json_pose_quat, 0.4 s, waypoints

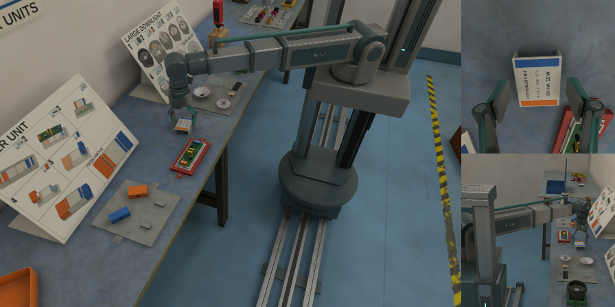R 434 -545 38, 0 0 -100, -15 99 0, 67. Base. Camera 1201 -77 780, -65 -24 -72, -34 94 0
{"arm": {"position": [0.434, -0.545, 0.038], "rotation": [0.001, 0.073, -0.997, 0.000], "gripper": 0.067}, "base": [0.000, 0.000, 0.000]}

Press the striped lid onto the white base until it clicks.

{"arm": {"position": [0.434, -0.545, 0.023], "rotation": [0.001, 0.066, -0.998, 0.001]}}
